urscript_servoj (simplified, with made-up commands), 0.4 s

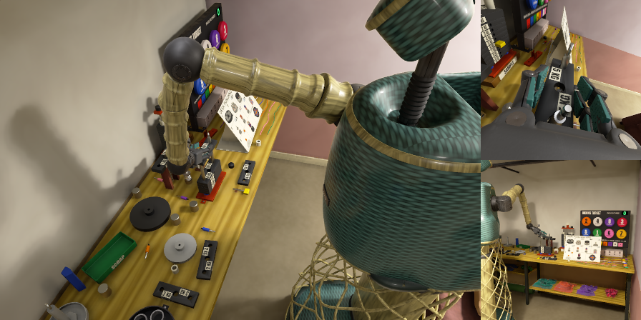R joints 115 1 -10 104 -67 -58 -16, 608 -520 260, -30 -84 -45, -94 34 1, 56. Torso joints 836. Base. Camera 407 550 1194, 3 -72 -69, -100 3 -7
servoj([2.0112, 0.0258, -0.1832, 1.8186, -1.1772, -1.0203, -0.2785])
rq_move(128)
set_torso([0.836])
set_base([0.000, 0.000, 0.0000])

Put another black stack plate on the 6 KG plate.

servoj([1.9226, 0.0282, -0.1758, 1.7630, -1.1863, -1.0143, -0.2414])
rq_move(151)
set_base([0.000, 0.000, 0.0002])
